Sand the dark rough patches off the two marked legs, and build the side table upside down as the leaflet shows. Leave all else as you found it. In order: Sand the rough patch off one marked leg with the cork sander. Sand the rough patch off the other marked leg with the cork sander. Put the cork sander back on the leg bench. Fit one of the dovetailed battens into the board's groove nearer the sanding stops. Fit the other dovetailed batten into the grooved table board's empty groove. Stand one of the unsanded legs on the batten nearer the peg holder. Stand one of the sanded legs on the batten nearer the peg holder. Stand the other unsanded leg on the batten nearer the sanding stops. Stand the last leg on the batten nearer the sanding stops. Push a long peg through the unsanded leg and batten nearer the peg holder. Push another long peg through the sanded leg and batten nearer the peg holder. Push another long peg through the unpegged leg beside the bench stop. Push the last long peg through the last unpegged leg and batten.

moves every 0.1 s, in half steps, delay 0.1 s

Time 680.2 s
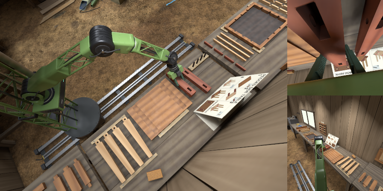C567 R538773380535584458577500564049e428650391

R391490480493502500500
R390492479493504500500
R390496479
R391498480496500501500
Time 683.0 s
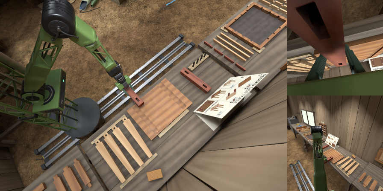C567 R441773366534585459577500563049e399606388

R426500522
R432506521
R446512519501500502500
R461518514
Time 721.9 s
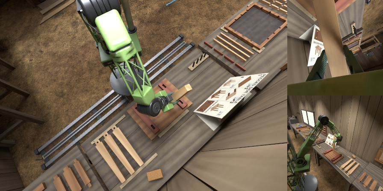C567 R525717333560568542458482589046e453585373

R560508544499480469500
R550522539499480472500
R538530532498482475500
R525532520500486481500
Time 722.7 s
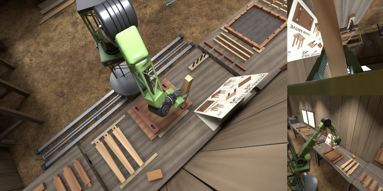C567 R540724345568550554437500578046e465596366

hold
R500500500
hold
R500500500502500499500
R500500500
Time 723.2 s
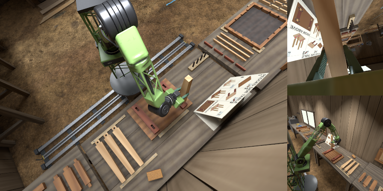C567 R540725345567550554437500578046e465596366

R499504498
R499508498
R497514499
R498518501501498497500
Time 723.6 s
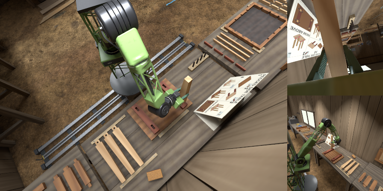C567 R539726345568550554437500578046e466597365

R500520500
R499524498
R500526500
R500528500
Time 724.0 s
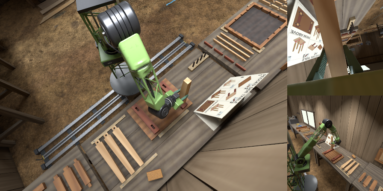C567 R539731345568549555437500577046e467600361

R500528500
R498524501
R500520500
R500510500
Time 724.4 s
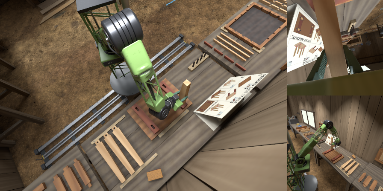C567 R539737345568549555437500578046e469604358

R500508500
hold
hold
R500506500499500503519
R500502500
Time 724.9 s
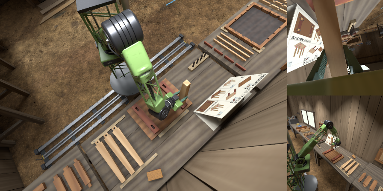C567 R539737345568548555437500577046e469605357

hold
hold
hold
hold
hold
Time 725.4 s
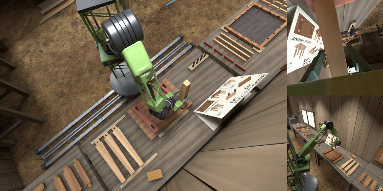C567 R539738345567549555437500578065e469605358

hold
R495496496
R489490490
R477484479
R467480471501504504500
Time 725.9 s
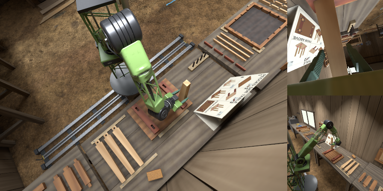C567 R537736343567549555437500577065e468604358

R456480462499508510500
R450484456501510516500
R445492450503514522500
R444500448503518527500
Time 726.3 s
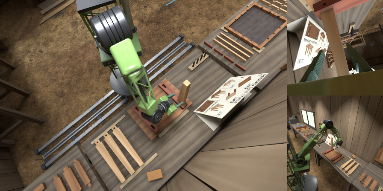C567 R527733334566555551442494581065e460601358

R444508448503522529500
R446516447503522529500
R443518446503520529500
R443518446503520529500
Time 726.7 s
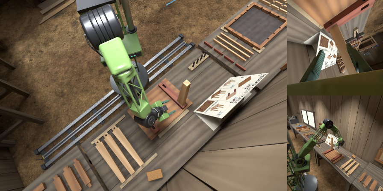C567 R515735323560567543458481589065e453598358

R443520446501522531500
R443522446502522532500
R444524448504520531500
R444526448503520529500
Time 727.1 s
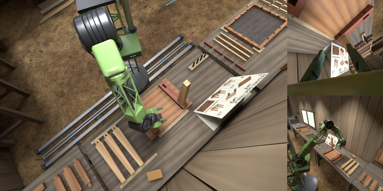C567 R503739311550579536479471593065e447597356

R443526449501520531500
R441526450502520532500
R443528449504522531500
R443526449503522529500
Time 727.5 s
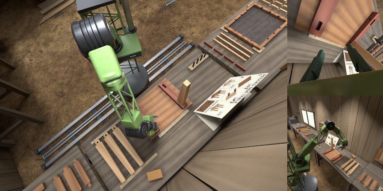C567 R490745300536588531501467594065e445600352

R442526452501520531500
R443526454502520532500
R442528452504520531500
R442530452503520529500
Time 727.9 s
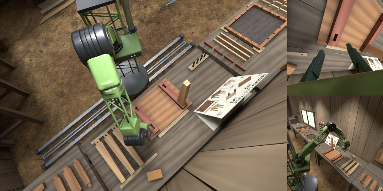C567 R477750289519594529523467592065e443605347

R442528455501520531500
R442528455502520532500
R443530456504522531500
R443532456504522531500
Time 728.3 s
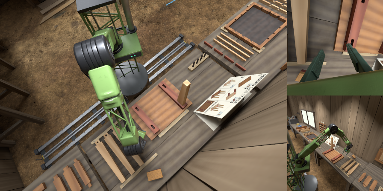C567 R464756279502596529544473585065e442612340

R442530459501520531500
R442532459501520531500
R441534462504520531500
R442538466504520531500
